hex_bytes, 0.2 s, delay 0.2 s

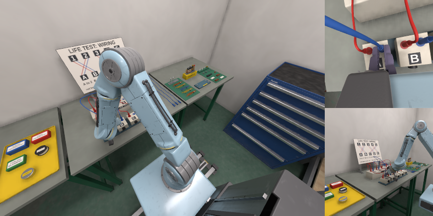R -343 575 370, -43 70 58, 81 0 59, 11. Base. Camera 1497, 0 74 67, 100 0 0

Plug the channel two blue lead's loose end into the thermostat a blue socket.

7C17FF83C800800800FFF800800800
